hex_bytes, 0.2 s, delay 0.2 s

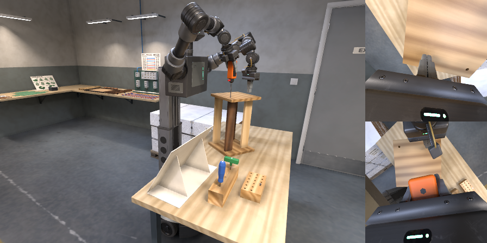R 313 70 1287, 38 90 24, 57 -2 -82, 42. L 449 206 1349, 0 100 -1, -45 1 89, 0. Base. Camera 636, 0 30 95, 100 -1 0

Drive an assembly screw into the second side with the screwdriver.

7FD80380E800800800B5E800800800800800800F45800800800
